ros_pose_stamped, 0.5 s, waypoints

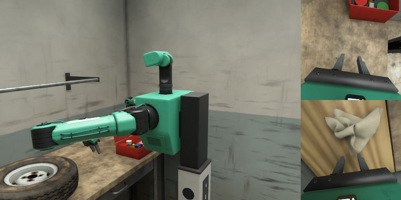R 722 -540 69, -1 -1 -100, 21 98 -1, 41. L 460 152 102, -3 -42 -91, -100 8 0, 41. Base. Camera -561 1123 656, 53 -83 -17, -84 -54 -2
right_pose: {position: {x: 0.7217, y: -0.5397, z: 0.0693}, orientation: {x: -0.105, y: -0.994, z: 0.005, w: 0.003}}
right_gripper: {position: 0.0412}
left_pose: {position: {x: 0.4603, y: 0.1515, z: 0.1018}, orientation: {x: 0.662, y: -0.717, z: 0.148, w: 0.158}}
left_gripper: {position: 0.0410}
base: {forward: 0.0000, left: 0.0000, turn_left: 0.000}

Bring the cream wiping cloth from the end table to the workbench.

right_pose: {position: {x: 0.7247, y: -0.5483, z: 0.0188}, orientation: {x: -0.105, y: -0.994, z: 0.000, w: 0.002}}
left_pose: {position: {x: 0.4605, y: 0.1515, z: 0.1020}, orientation: {x: 0.662, y: -0.717, z: 0.148, w: 0.159}}
base: {forward: 0.0000, left: 0.0001, turn_left: 0.000}
